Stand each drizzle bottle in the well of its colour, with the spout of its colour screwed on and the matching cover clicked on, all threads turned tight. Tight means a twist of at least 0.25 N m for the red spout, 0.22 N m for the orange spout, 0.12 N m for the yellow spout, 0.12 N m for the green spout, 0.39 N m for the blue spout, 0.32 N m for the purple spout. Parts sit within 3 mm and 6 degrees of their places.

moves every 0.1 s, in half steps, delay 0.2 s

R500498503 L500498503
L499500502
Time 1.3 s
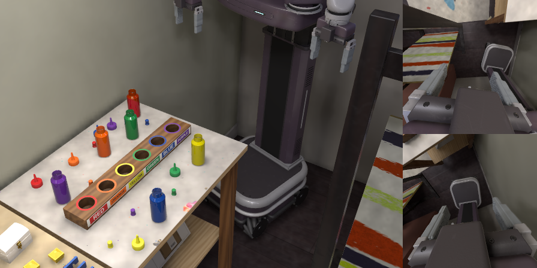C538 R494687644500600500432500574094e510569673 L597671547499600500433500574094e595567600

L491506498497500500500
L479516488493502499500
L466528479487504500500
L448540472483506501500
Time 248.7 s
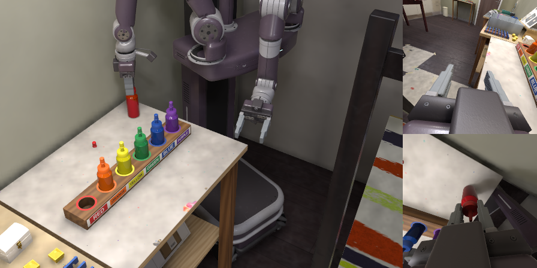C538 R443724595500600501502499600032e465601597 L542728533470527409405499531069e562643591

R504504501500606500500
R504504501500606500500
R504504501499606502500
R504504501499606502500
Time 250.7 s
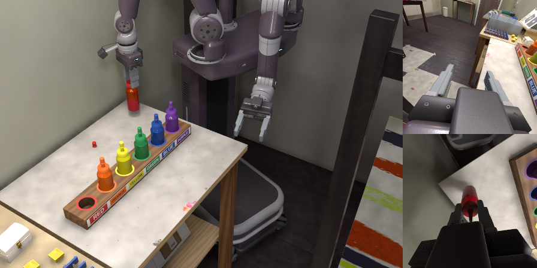C538 R445715595500600500563500423032e475594598 L542726533470527409405499531069e562641592

R530422473500400497500
R536434470500396497500e580490505
R541446467500398497500 L502500501
R547456464500396497500
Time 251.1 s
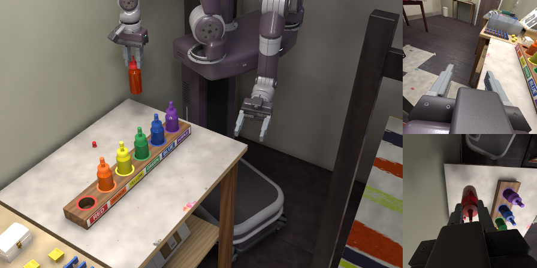C538 R451693590499600500599501486032e501585599 L542726533470527409405499531069e562641592

R549464461500396497500
R551476459500398497500
R551482459498396496500
R549488461498398496500
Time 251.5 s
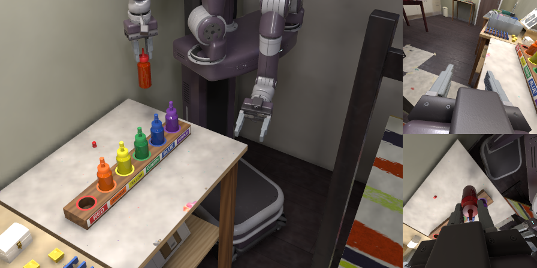C538 R461684581499600501580500560032e514585603 L542726533470527409405499531069e562641592

R552492460498398499500
R551494462498398499500
R549494461498398496500
R549496461498398496500
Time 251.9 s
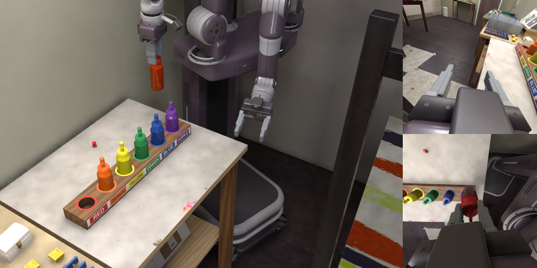C538 R471682573499600501524499597032e518585606 L542726533470527409405499531069e562641592

R549496461500396497500
R548496462500396497500
R548496462500396497500
R549496461498398499500
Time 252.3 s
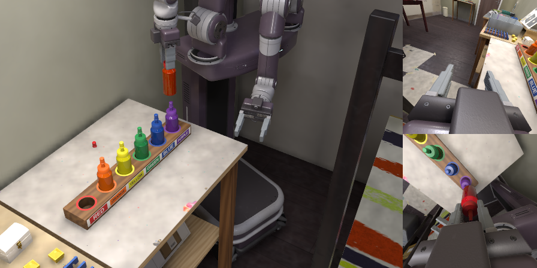C538 R482681565500600501450499586032e517586610 L542726533470527409405499531069e562641592

R551496459498396499500
R551496459500398497500
R552496460500396497500
R553496459500396497500
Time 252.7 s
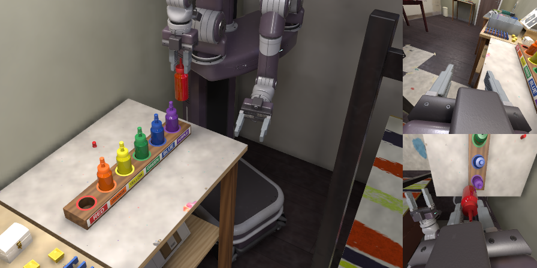C538 R493680555499600500401499516032e513585609 L542726533470527409405499531069e562641592

R555496457500396497500
R556494456500396497500
R555496457498398499500
R556496456498396499500
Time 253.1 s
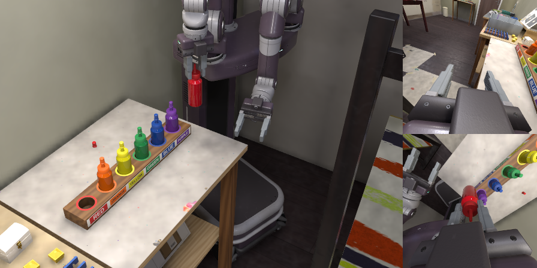C538 R503680547500600501413500450032e510585604 L542726533470527409405499531069e562641592

R559496453500396497500
R560498451500396497500
R561500452500398497500
R561506452498398499500
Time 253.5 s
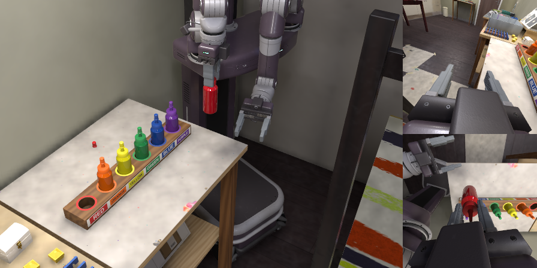C538 R515679537500600501473501404032e511585595 L542726533470527409405499531069e562641592

R561514452498398499500
R560526454500396497500
R555540457500396497500
R543560468500398497500
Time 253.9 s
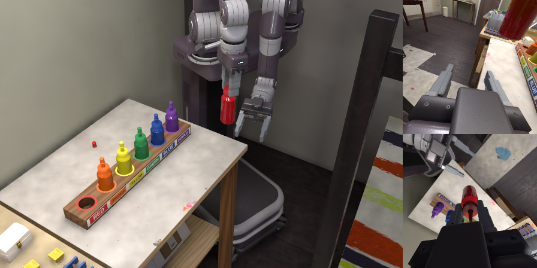C538 R529681526499600501548501412032e515587583 L542726533470527409405499531069e562641592

R528578482498400499500
R516596500497410497500
R510600519498424496500
R513572540498448499500
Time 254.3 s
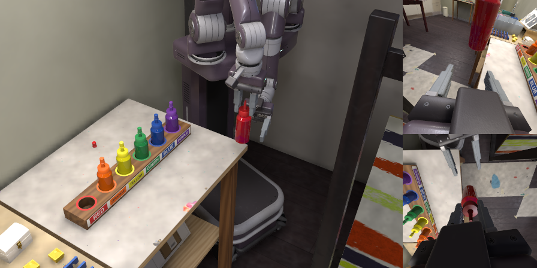C538 R538694519500600501596501471032e521593569 L542726533470527409405499531069e562641592

R519534558498468499500
R522512566500478500500
R519500561500484500500
R514498546501488498500
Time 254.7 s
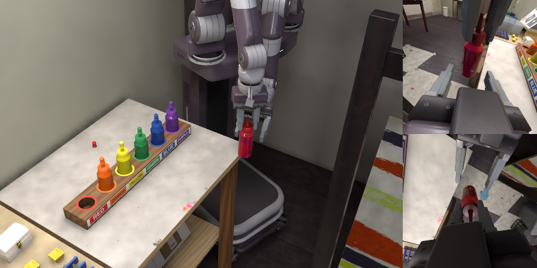C538 R541710526500600500599500512032e525597565 L542726533470527409405499531069e562641592

R508498528501492498500
R504500514
hold
R502498504
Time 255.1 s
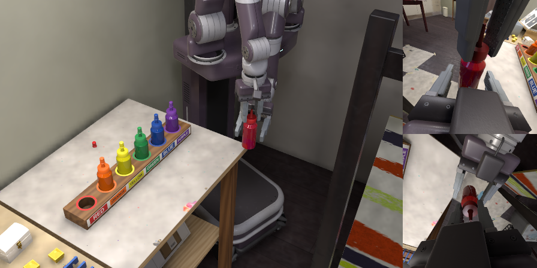C538 R544710536501600500598499522032e526595570 L542726533469527409405499531069e562641592

hold
hold
hold
L500498503498500499467
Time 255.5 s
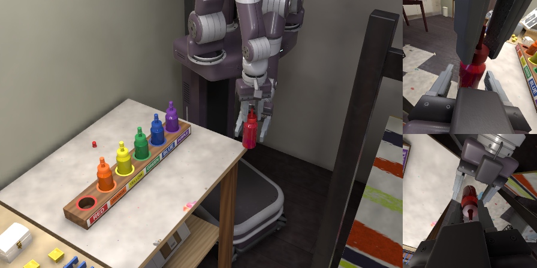C538 R544710537501600500598499522032e526595570 L542726533469527409405499531069e562641592

hold
hold
hold
R502498501500524500500
R503498503500568500500 L500498503499500502492
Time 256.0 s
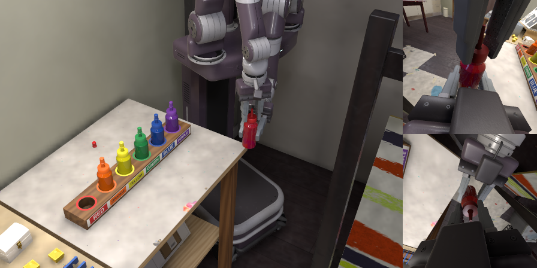C538 R544710536501600500598499522032e526595570 L542726533470526408405500531042e562642592

R504498501500596500500
R504498501500604500500
R503498500500606500500
R503498500501608498500
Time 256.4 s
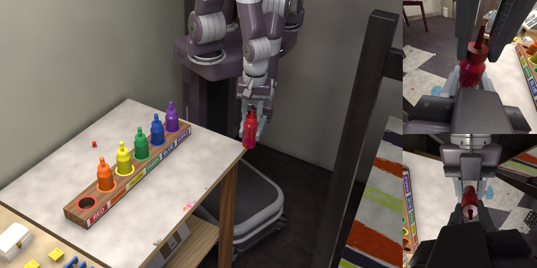C538 R544710536500600500595500468032e526595570 L542726533470527409405499531042e562641592

R503498500501608498500
R501498498500608500500
R501498498500590500500
R502498501498560499500
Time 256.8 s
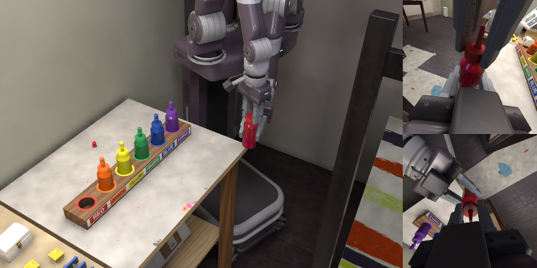C538 R545711536500600500540500409032e527595570 L542726533470527409405499531042e562641592

R502498501498542499500
R500496500501536498500
R500496500501536498500
R502498501498536499500
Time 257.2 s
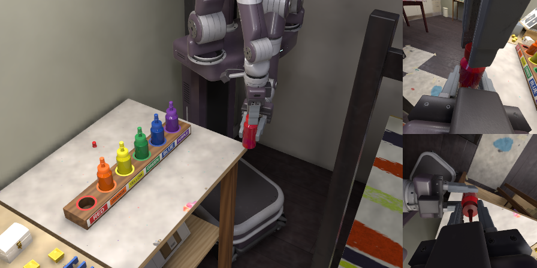C538 R545711536500600500496500400032e527596569 L542726533470527409405500531041e562641592

R500498500498552499500
R500498500501580498500
R498498499500600500500
R498498499498606499500
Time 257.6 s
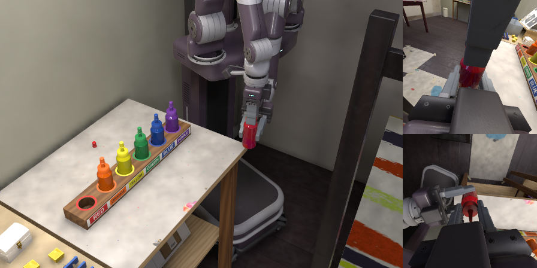C538 R545711535500600500468500405032e527596569 L542726533470526408405500531041e562642592

R499498502498590499500
R499496502498562499500
R499498502498544499500
R499498502500536497500
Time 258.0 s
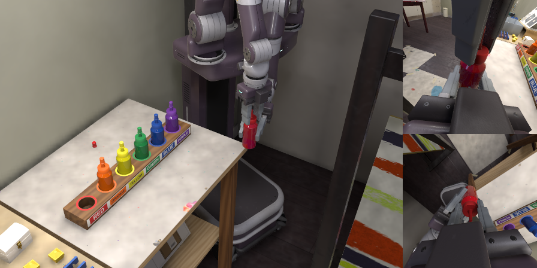C538 R544711535500600501412500452032e526596569 L542726533470526408405500532041e562642592

R500498500498534499500
R500498500498536499500
R499498502498552499500
R499498502498580499500
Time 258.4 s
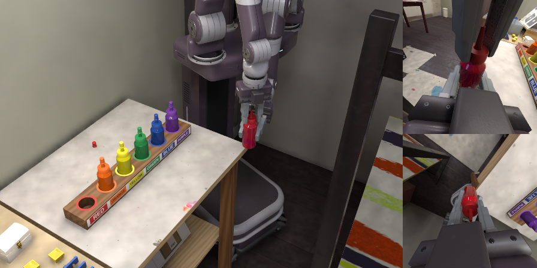C538 R544711535500600501401500484032e526596569 L542726533470526408405500532041e562642592

R497498503498600499500
R497498503498608499500
R499498504498608499500
R499498504498608499500
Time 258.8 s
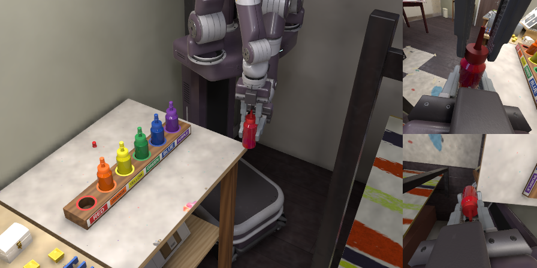C538 R544711535500600501407500536032e526596569 L542726533470526408405500532041e562642592

R499498504498590499500
R499498504497560500500
R500498503497542500500
R500498503498536499500
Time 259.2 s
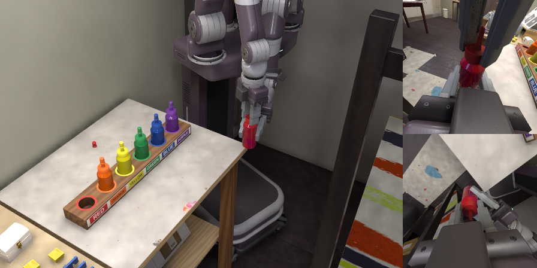C538 R543711535500600501459499591032e526596569 L542726533470526408405500532041e562642592

R500498503498534499500
R500498503497534500500
R502498504497552500500
R500498506497582500500
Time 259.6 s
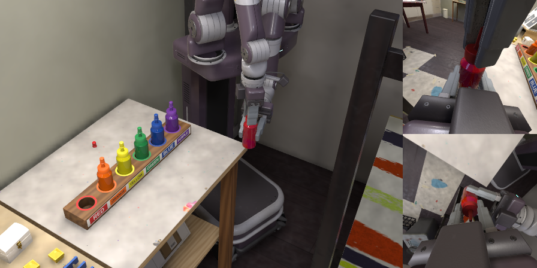C538 R543711536501600501487499599032e526596569 L542726533470526408405500532041e562642592

R500498506497600500500
R502498504497606500500
R502498504497584500500
R500498503497538500500 L502498501503500500500
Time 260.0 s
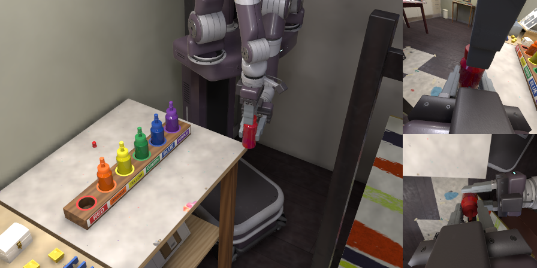C538 R543711536500600501543499590032e526596570 L542726533469525408405500532041e562642592

hold
hold
R500498503500500500512
hold
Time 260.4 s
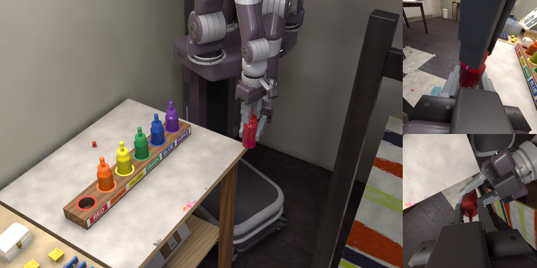C538 R544711536501600501573499568032e526596570 L542726533469525408405500532041e562642592

hold
hold
R500498503499492502500
R499498502500458500500
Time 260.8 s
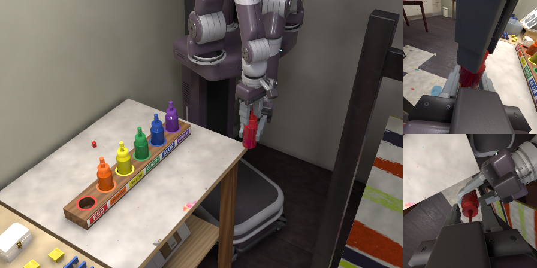C538 R544711536501600501574499568044e526596570 L542726533469526409405499531041e562642592

R500498500500420500500
R498498499498402499500
R498498499498402499500
R500498500500400500500
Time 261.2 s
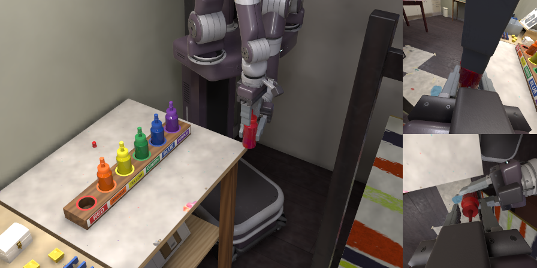C538 R543711536500600501548499588044e526596570 L542726533469526409405499531041e562642592

R502498501500402500500
R500498500500400500500
R501498498500402500500
R503498500500402500500
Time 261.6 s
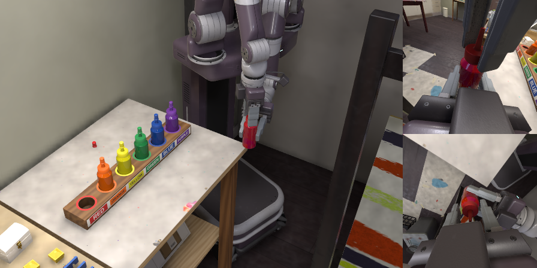C538 R543711536501600500474500597044e526596570 L542726533469526409405499531041e562642592

R503498500500400500500
R503498503500400500500
R503498503500400500500
R503498503500402500500
